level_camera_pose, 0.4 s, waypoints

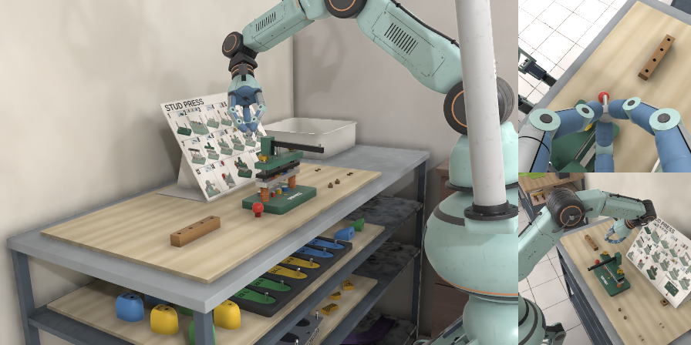R -32 219 1287, 8 75 -65, -87 38 33, 9, tips 0 -10 146, 11 6 146, -13 7 146. Base. Camera 441, -1 25 97, 100 3 0
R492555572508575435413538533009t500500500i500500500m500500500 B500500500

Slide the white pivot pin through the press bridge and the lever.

R502548587480551416411527537000t500510495i485492491m516491490
